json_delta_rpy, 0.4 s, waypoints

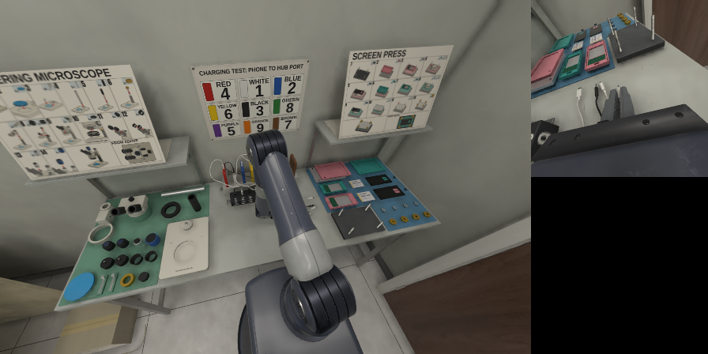R 394 -141 26, -6 -91 -42, -100 8 -1, 6. Base. Head -12 48. Camera 19 137 762, 65 -14 -74, -21 -98 0

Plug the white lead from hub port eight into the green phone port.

{"arm": {"position": {"x": 5.3, "y": 28.0, "z": 57.5}, "rotation": {"roll": 10.5, "pitch": -9.4, "yaw": -10.5}, "grip": 0.00}, "base": {"forward": 0.0, "left": -0.1, "turn_left": 0.0}, "head": {"pan": -0.1, "tilt": 0.0}}
